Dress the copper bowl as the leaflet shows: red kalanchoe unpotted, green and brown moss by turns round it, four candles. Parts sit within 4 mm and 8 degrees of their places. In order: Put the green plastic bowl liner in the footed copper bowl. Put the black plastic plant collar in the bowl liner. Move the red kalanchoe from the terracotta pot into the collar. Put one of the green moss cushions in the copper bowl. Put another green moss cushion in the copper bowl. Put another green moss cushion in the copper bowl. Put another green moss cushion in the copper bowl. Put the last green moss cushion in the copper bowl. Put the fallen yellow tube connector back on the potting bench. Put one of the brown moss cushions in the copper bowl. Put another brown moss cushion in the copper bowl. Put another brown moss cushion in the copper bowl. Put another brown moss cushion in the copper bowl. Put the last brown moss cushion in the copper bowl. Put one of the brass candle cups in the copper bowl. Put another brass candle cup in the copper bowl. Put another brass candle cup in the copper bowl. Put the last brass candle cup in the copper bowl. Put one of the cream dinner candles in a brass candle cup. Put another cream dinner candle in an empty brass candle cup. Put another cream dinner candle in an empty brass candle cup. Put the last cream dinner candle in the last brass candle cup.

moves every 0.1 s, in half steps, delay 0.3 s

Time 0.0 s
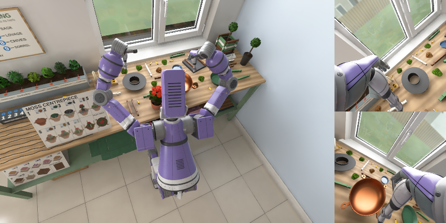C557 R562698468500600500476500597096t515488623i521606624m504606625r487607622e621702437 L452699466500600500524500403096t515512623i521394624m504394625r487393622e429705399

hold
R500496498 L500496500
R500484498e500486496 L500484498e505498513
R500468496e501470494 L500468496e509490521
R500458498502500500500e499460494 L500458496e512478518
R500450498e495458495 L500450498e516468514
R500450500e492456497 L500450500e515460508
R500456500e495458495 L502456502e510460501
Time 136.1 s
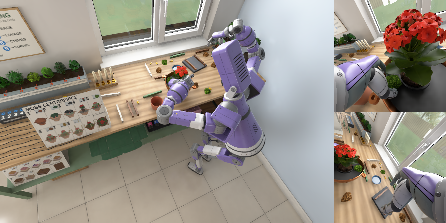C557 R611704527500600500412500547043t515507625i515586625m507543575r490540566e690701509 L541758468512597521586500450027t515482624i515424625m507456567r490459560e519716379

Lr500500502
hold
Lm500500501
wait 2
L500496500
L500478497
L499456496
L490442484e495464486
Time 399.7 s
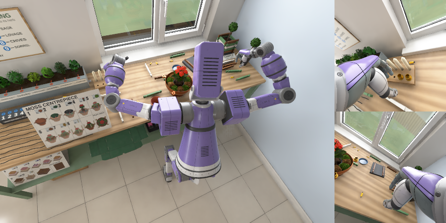C557 R647698479500600501470499595022t515521624i515573625m506543574r490540566e691686402 L422745479501600500587500451040t515481625i524426626m506425625r490460566e445709391

L461550523502488502500
L481526513
hold
L502500504
hold
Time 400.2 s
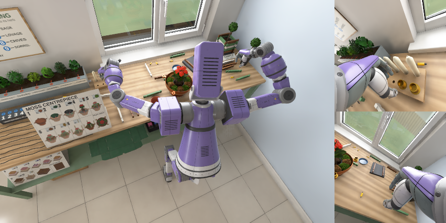C557 R646698479500600501470499595022t515521624i515573625m506543574r490540566e691686402 L407762486501600499593499464040t515481625i524426626m506425625r490460566e451716404

hold
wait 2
L504528510
L505554518
L505560516
L502550506
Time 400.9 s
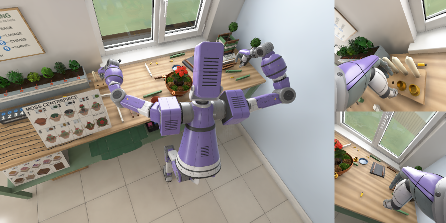C557 R647698479500600501470499595022t515521624i515573625m506543574r490540566e691686402 L407763487500600500593500464040t515481625i524426626m506425625r490460566e451716405

L502528500
L500510500
hold
hold
Lt500496500i500503500m501503500
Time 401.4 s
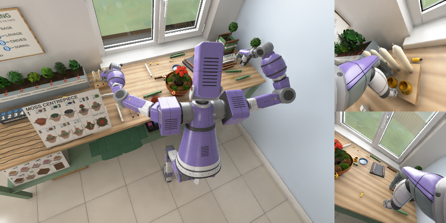C557 R646698479500600501470499595022t515521624i515573625m506543574r490540566e691686402 L408775490500600500593500463040t515481625i524426626m506425625r490460566e455721408

Lt500494500i500506500m501505500
Lt500494500
Lt500494500i500506500m500505500
Lt500494500i500506500m500505500
Lt500494500i500506500m500505500
Lt500495500i500506500m500505500
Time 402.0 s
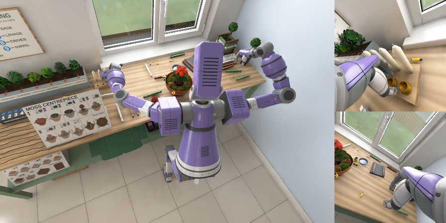C557 R647698479500600501470499595022t515521624i515573625m506543574r490540566e691686402 L408775490500600500593500463031t515476625i524431626m507430625r490460566e455721408

Lt500499500i500506500m500505500
Lt500497499i499502500m500501500
Lt500492498i499502499m499502499r500500499
Lt501486496i499503498m499503498r500500497
Lt501486496i499505498m500505498
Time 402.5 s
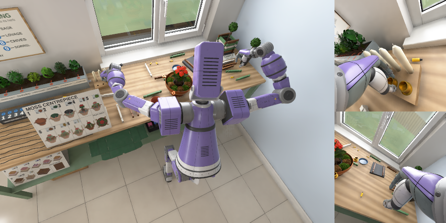C557 R647698479500600501470499595022t515521624i515573625m506543574r490540566e691686402 L408775490500600500593500463019t515471625i524438626m507435626r490460566e455721408

Li499507498m500506497r500500497
Lr500500497
hold
Lm500506498r500500497
hold
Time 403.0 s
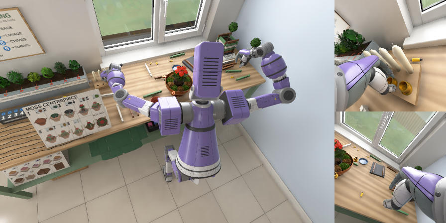C557 R647698479500600501470499595022t515521624i515573625m506543574r490540566e691686402 L408775490500600500593500464017t515469624i524438626m506435625r490459563e455721408

L500496500r500499497
L500474500
L502446500
L502432498r500499498
L504428498
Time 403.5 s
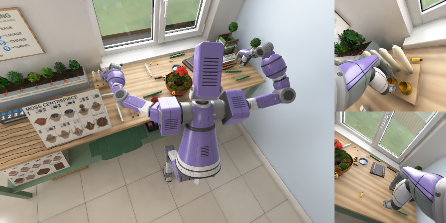C557 R646698479500600501470499595022t515521624i515573625m506543574r490540566e691686402 L408774490500600500593500463017t515469624i524438626m506435625r490459558e455721408

L512416500500504500500e490466496
L522406503500508500500e490460494
L540418502500514500500
L560442502500520500500
L580470503498526500500
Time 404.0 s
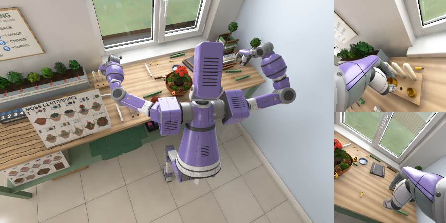C557 R646698479500600501470499595022t515521624i515573625m506543574r490540566e691686402 L410754490500600500592501462017t515469624i524438626m506435625r490458556e452715407

L600488506498534498500
L608500506498536498500
L608500506500536500500
L610502506500536500500e496498492
L610502506500538498500e500498502
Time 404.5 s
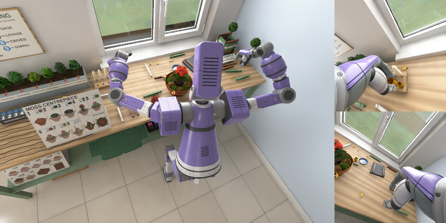C557 R647698479500600501470499595022t515521624i515573625m506543574r490540566e691686402 L431743491499600500581501441017t515469624i524438626m506435625r490458556e450711402

L610500506500538498500
L612502506498538498500
L610502506498536498500
L610500506500536498500
L610500504500536498500e515504529
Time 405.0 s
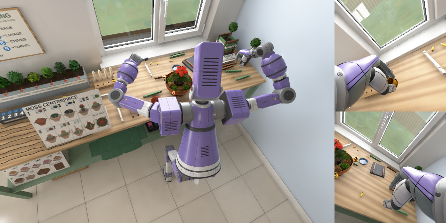C557 R646698479500600501470499595022t515521624i515573625m506543574r490540566e691686402 L461743493499600501555501417017t515469624i524438626m506435625r490458556e449712402

L610500504500538500500e517502531
L612500506500538500500
L612502506498538498500
L610502506498536498500
L604498506500534500500
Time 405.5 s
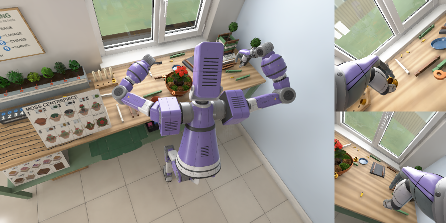C557 R647697479500600501470499595022t515521624i515573625m506543574r490540566e691686402 L491743494499600501523501403017t515469624i524438626m506435625r490458556e453714409

L588498503500530500500e529500537
L566500503500522498500
L536500501500512498500
hold
hold
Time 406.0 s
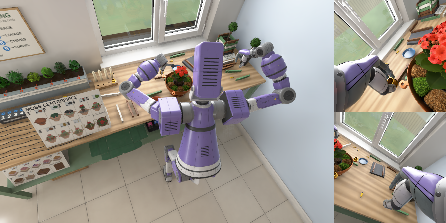C557 R647698479500600501470499595022t515521624i515573625m506543574r490540566e691686402 L518743496499600500492500400017t515469624i524438626m506435625r490458556e462716421

hold
hold
L500510502
L498518504
L498518502
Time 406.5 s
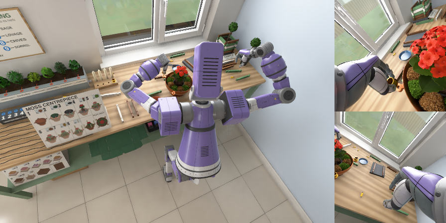C557 R647698479500600501470499595022t515521624i515573625m506543574r490540566e691686402 L521743496500600500489500401017t515469624i524438626m506435625r490458556e464716423

L500514502
hold
L500502500
hold
hold
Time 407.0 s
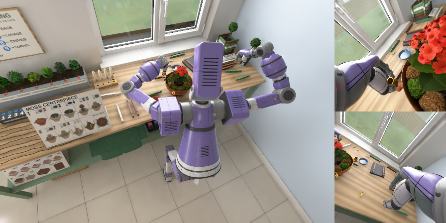C557 R646698479500600501470499595022t515521624i515573625m506543574r490540566e691686402 L520747496500600500489500401017t515469624i524438626m506435625r490458556e464718423

hold
hold
L500500498
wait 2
L500504500
L500510500
L500512500
L500498500
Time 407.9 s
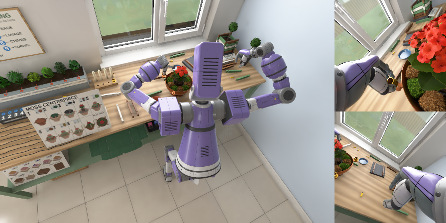C557 R647698479500600501470499595022t515521624i515573625m506543574r490540566e691686402 L520747496500600500489500401017t515469624i524438626m506435625r490458556e464718422

hold
hold
hold
Li498508497r500499500
hold
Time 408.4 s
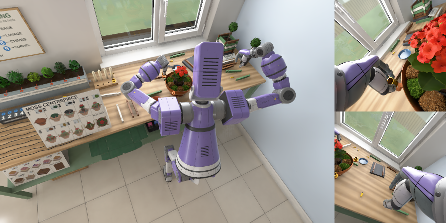C557 R646698479500600501470499595022t515521624i515573625m506543574r490540566e691686402 L520747496500600500489500401017t515469624i524438626m506436625r490458556e464718422

L500498500
L500494500
L500492500502502500500
L500494500
hold
hold
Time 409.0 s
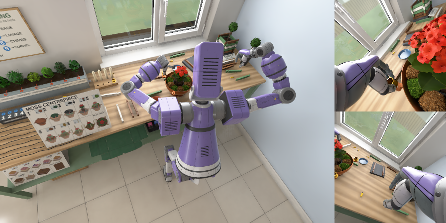C557 R647698479500600501470499595022t515521624i515573625m506543574r490540566e691686402 L520747496500600500489500401017t515469624i523439625m506436625r490457556e464718422

hold
L500502498
L502502494
hold
hold
hold
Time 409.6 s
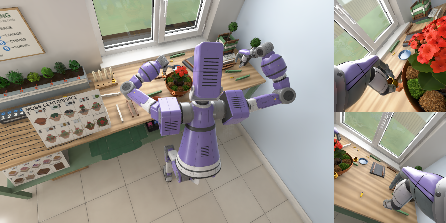C557 R647698479500600501470499595022t515521624i515573625m506543574r490540566e691686402 L520746496500600501488501401017t515469624i523439625m506436625r490457556e463718422

L500504500
L500508500
L500510500
L500512500
L500512500
L500510500
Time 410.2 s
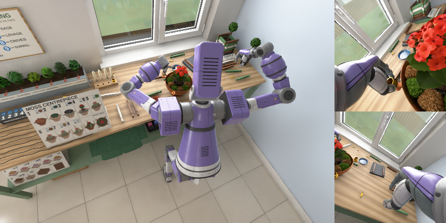C557 R647698479500600501470499595022t515521624i515573625m506543574r490540566e691686402 L521747495500600501488501401017t515469624i523439625m506436625r490457556e463719422

L500510500
L500512500
L500512500
L500510500
hold
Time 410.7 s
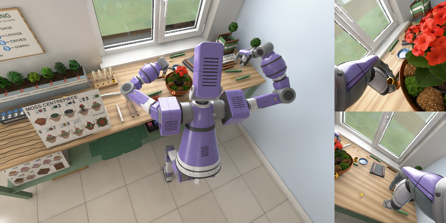C557 R647698479500600501470499595022t515521624i515573625m506543574r490540566e691686402 L521750495500600501488501401017t515469624i523439625m506436625r490457556e463720421

L500500500
hold
L500500500
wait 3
Lt501493498i500504499m500503499
Lt500499500i500501500m500501500
Lt500501500i500499500m500499500
Lt500501500i499498500m500498500
Lt500502500i500498500m500497500
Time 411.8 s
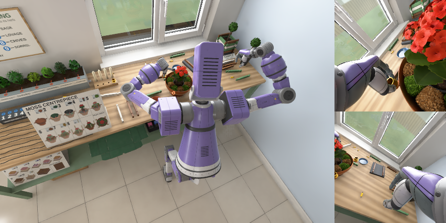C557 R647698479500600501470499595022t515521624i515573625m506543574r490540566e691686402 L521752495500600501488501401017t515470624i524439625m506436625r490457556e463721421

Lt500502500i500497500m500497500
Lt500508500i500492500m500492500r500501503
Lt500509500i500490500m500492500r500502506
Lm500495500r500503507
Lr500502506
Lt501501500r500501504
Lr500500503
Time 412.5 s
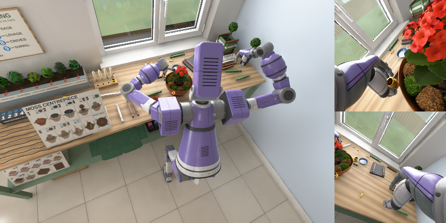C557 R647698479500600501470499595022t515521624i515573625m506543574r490540566e691686402 L521752495500600501488501401037t514479625i524428625m506426625r490458560e463721421

hold
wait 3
L500492500
L500472500
L500460500
L500462500498498500500
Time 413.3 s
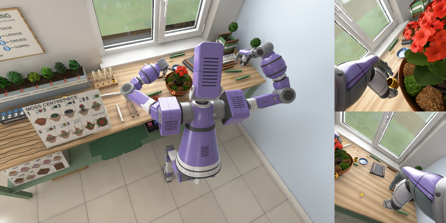C557 R647698479500600501470499595022t515521624i515573625m506543574r490540566e691686402 L521752495500600501488501401040t515481625i524426625m506426625r490460566e463721421

L500472500
L500486500
hold
hold
hold
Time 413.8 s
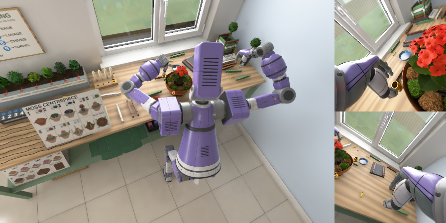C557 R647698479500600501470499595022t515521624i515573625m506543574r490540566e691686402 L521743495500600500489500401040t515481625i524426625m506426625r490460566e464717423

L474504499500490500500
L446510498500476500500
L428514497500468500500
L420516497500466500500
L416516497500464502500e473496465
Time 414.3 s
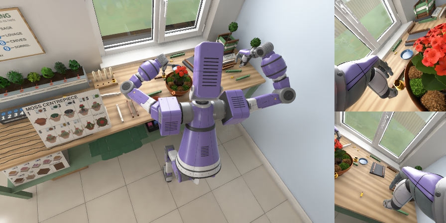C557 R647698479500600501470499595022t515521624i515573625m506543574r490540566e691686402 L517744495500600500495500400040t515481625i524426625m506426625r490460566e463717422

L416516497500464502500
L414516497500462500500
L416516497500462500500
L418516497500464502500
L418516497500464502500
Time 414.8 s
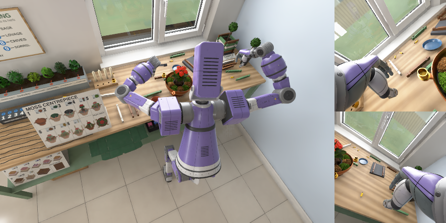C557 R647698479500600501470499595022t515521624i515573625m506543574r490540566e691686402 L495748494500600500528500404040t515481625i524426625m506426625r490460566e457717413

L418516497500464500500
L416516497500464500500e489496482
L418516497500464502500e491492486
L418514497500464502500
L416514497500462500500
